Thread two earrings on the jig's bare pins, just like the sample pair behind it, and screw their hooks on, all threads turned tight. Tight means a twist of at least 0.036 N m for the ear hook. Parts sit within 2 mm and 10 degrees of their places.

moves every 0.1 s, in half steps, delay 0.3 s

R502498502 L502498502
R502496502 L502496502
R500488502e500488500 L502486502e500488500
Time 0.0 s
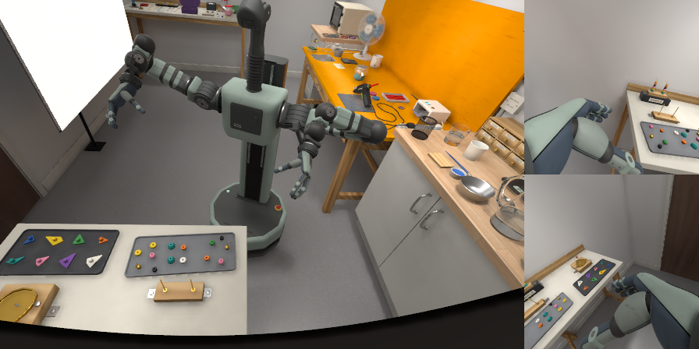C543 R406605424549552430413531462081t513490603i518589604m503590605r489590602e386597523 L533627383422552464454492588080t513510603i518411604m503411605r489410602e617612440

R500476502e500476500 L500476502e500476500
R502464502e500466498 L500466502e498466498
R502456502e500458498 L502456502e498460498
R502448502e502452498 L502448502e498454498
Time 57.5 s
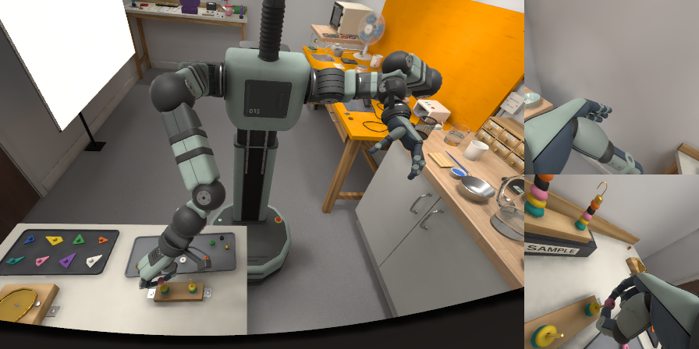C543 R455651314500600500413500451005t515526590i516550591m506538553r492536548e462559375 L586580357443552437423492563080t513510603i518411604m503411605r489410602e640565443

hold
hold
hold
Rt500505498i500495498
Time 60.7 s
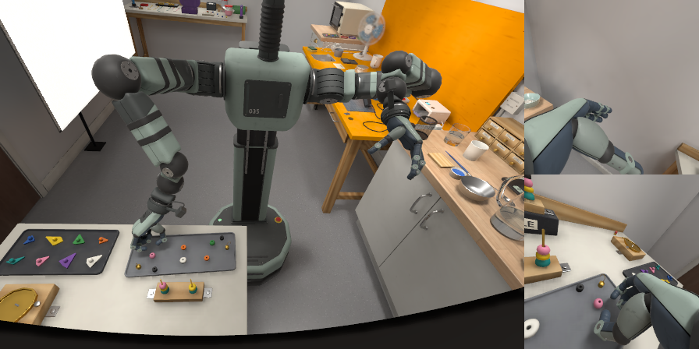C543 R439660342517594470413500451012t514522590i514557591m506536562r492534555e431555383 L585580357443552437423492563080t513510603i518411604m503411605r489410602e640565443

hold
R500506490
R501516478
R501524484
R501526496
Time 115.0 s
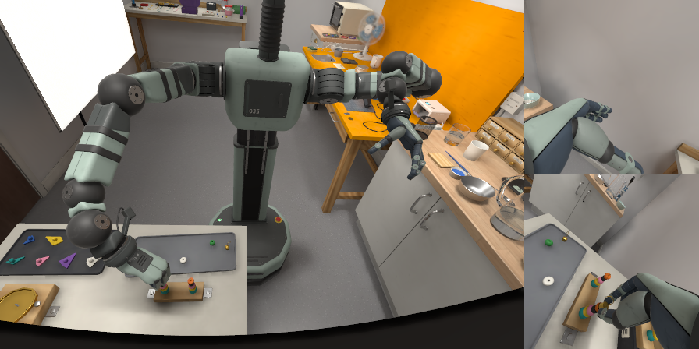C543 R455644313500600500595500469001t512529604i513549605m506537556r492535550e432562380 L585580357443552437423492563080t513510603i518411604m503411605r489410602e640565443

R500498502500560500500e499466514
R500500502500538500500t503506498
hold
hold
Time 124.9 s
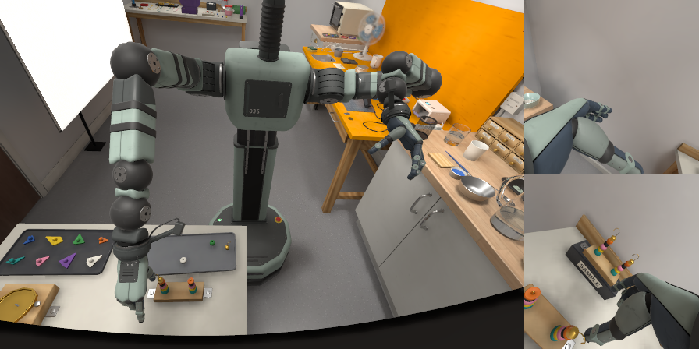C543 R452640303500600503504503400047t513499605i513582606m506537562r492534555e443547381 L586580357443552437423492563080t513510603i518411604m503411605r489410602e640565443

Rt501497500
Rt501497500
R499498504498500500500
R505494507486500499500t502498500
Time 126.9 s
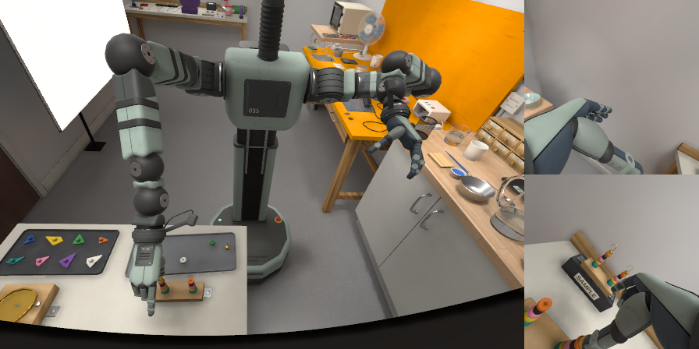C543 R458639304500598480505480402055t511492603i513582606m506537562r492534555e441545383 L585580357443552437423492563080t513510603i518411604m503411605r489410602e640565443

Rt506514502
Rt506515502
R504496493t506516502
R504496501
R502496509t506517502
R503496515
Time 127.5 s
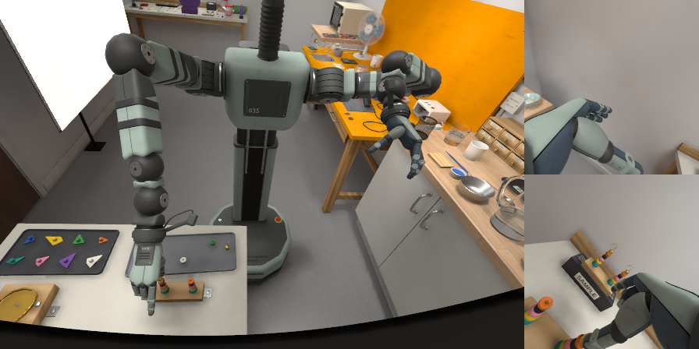C543 R457639304500598480505480402053t511494604i513582606m506537562r492534555e441545383 L585580357443552437423492563080t513510603i518411604m503411605r489410602e640565443

R502492519
R503482517t505510501
R503474513t505505501
R501466513t503502501
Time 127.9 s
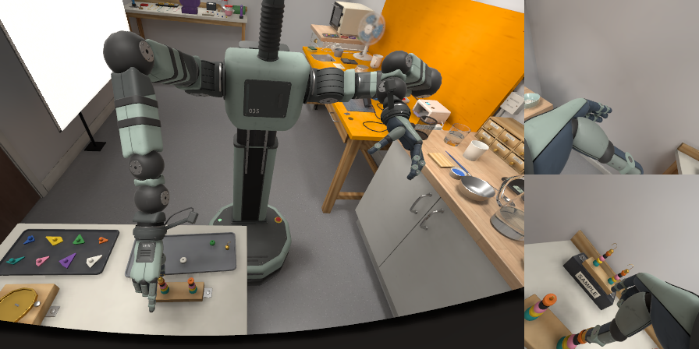C543 R457639306500598479505479402046t512501605i513582606m506537562r492534555e440543384 L585580357443552437423492563080t513510603i518411604m503411605r489410602e640565443

R499468516t500496500
R498480512t497490499
R496494507t496490499
R497498504t497492499
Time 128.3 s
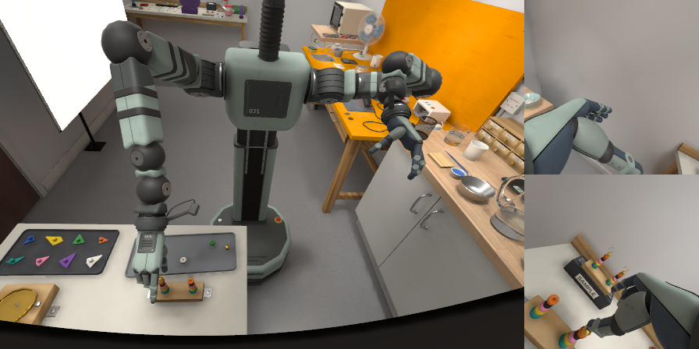C543 R458634309501598479505479402038t517509606i513582606m506537562r492534555e439539387 L586580357443552437423492563080t513510603i518411604m503411605r489410602e640565443

hold
hold
hold
R500498502
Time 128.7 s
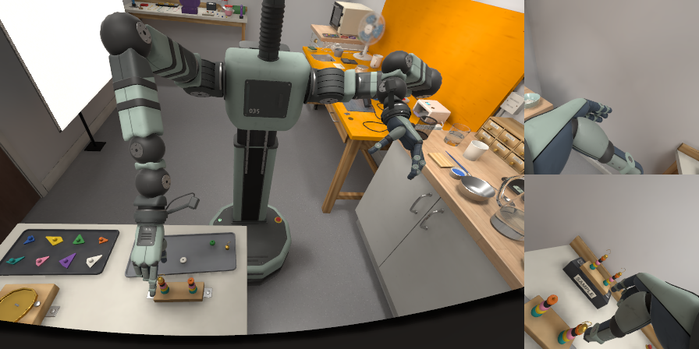C543 R458632311501598479504479402048t513499605i513582606m506537562r492534555e439537389 L586580357443552437423492563080t513510603i518411604m503411605r489410602e640565443

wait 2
R511506517502500498500t500502500i500498500
R526516534504500499500t500505500i500494500
R542528552508500502500t500508500i500491500
R552536566510500502500t500510499i500490499
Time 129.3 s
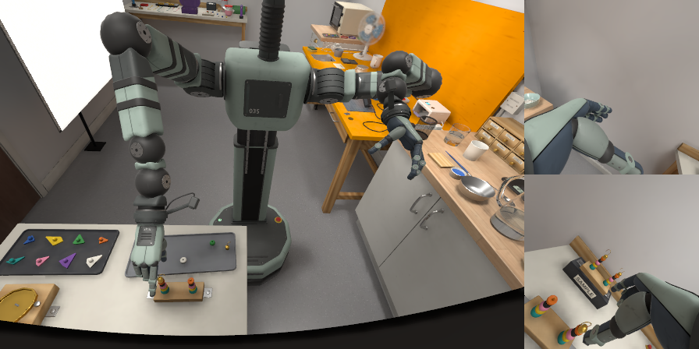C543 R458632311501598479504479402050t513497605i513582606m506537562r492534555e439537389 L586580357443552437423492563080t513510603i518411604m503411605r489410602e640565443

R558542573512498500500t500509499i500490499
R560542574512498500500t500509500i500490500
R560544576512500500500t500509500i500490500
R560544576512500500500t500510500i500489500
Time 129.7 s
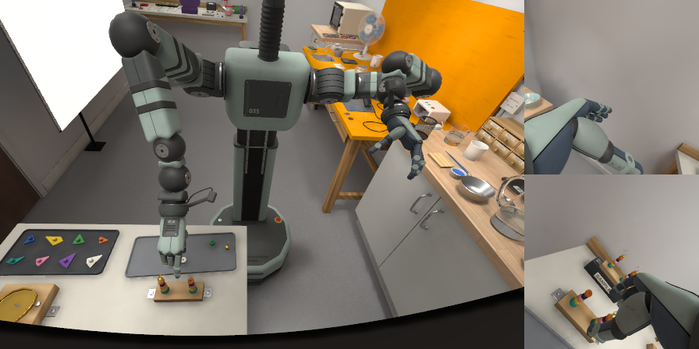C543 R468639323500599485505485401035t513506605i513571605m506537562r492534555e443536388 L586580357443552437423492563080t513510603i518411604m503411605r489410602e640565443

R558542573512500500500t500509500i500495500
R552538566510500500500t500508500i500495500
R539530551508498500500t500503500i500496500m499500501
R526518534t500504500
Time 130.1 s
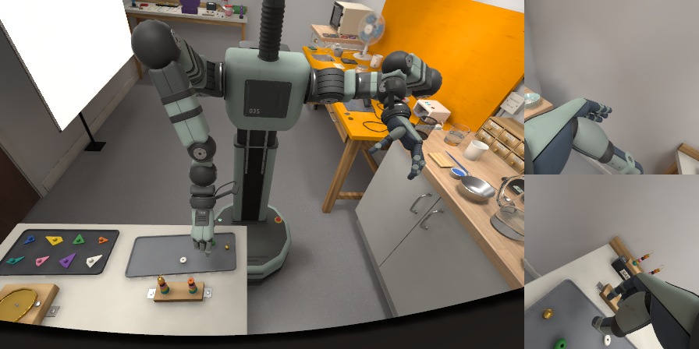C543 R482648340500600494505494400018t513517605i513559605m506537562r492534555e455538385 L586580357443552437423492563080t513510603i518411604m503411605r489410602e640565443

R510508518502500500500t500504499i500496499m499500500
R501502506t500501500i500499500
Rt500501500i500498500
Rt500504499i501495499m500500499r500500499
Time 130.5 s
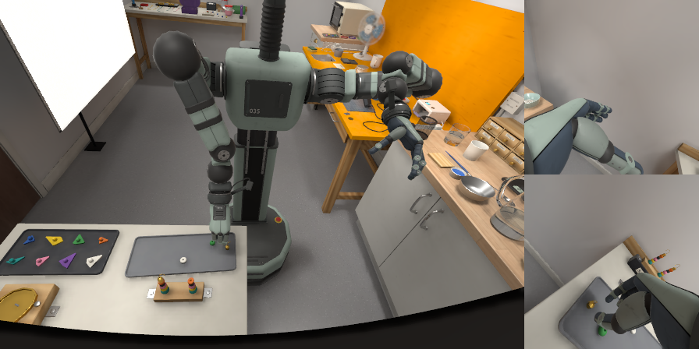C543 R490654349500600499506499400011t513523605i513555605m505537562r492534555e464541382 L586580357443552437423492563080t513510603i518411604m503411605r489410602e640565443

Rt499500500i500501500m500500501r500500501
Rt500499500
Rr500500501
hold
hold
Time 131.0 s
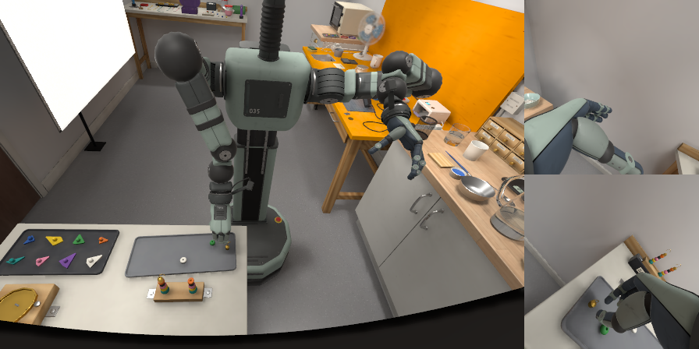C543 R490654349500600500506500400005t513526604i514551605m505537562r492534555e465541382 L586580357443552437423492563080t513510603i518411604m503411605r489410602e640565443

hold
R505510495e498516491
R509522487e503528486
R506532491
R500532498
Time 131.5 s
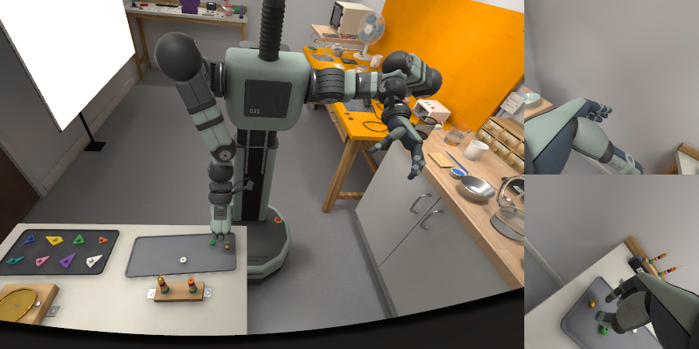C543 R490655349500600499506499400009t513524604i513554605m505537563r492534556e465541382 L586580357443552437423492563080t513510603i518411604m503411605r489410602e640565443

R498524502
R497516504
R499508504
R500502502
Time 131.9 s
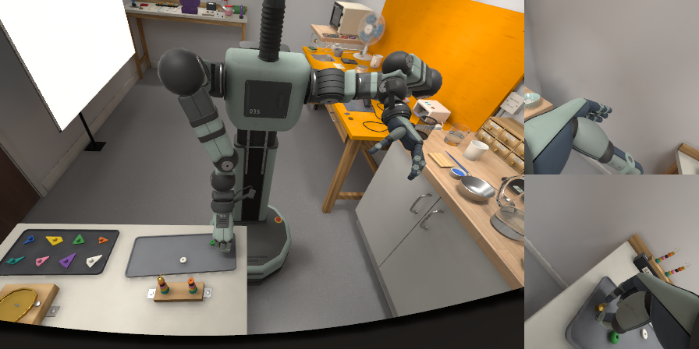C543 R491661347500600500506500400009t513524604i513555605m505537563r492534556e467547379 L586581357443552437423492563080t513510603i518411604m503411605r489410602e640565443

hold
hold
Rt500501500i500499500
Rt500505500i500496500
hold
